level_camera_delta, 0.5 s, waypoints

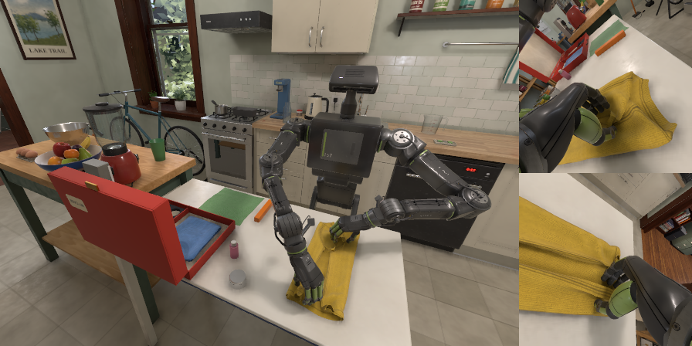R 146 647 483, -14 99 7, 70 15 -70, 37, tips 15 21 124, 22 73 125, 4 73 125, -12 73 122, -28 74 109. L 331 640 702, -13 99 7, 94 15 -30, 37, tips 15 -21 124, 21 -73 125, 4 -73 125, -12 -72 122, -28 -75 109. Base. Camera 1469, 0 45 89, 100 -1 0

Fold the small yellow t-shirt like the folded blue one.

R506499491492500484499t500500500i500499500m500500500r500500500l500500500 L509498497491503483500t500500500i500500500m500500500r500500500l500500500 B500500500
